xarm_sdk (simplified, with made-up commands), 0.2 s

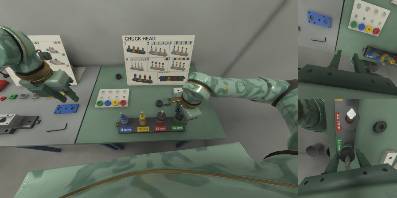R 295 -180 105, 0 0 -100, 98 19 0, 51. L 372 275 216, 0 0 -100, -6 -100 0, 37. Base. Camera 122 -9 542, 54 -7 -84, -12 -99 0
right.set_servo_cartesian([294.9, -179.9, 105.1, -179.9, 0.0, 100.8])
right.set_gripper_position(397)
left.set_servo_cartesian([372.4, 274.9, 216.4, 179.9, 0.1, -3.6])
left.set_gripper_position(286)
base.move(0.0, 0.0, 0.0)

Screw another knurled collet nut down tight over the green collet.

right.set_servo_cartesian([294.3, -179.7, 105.7, -179.9, 0.0, 127.3])
left.set_servo_cartesian([372.4, 274.9, 216.5, 179.8, 0.1, -3.6])
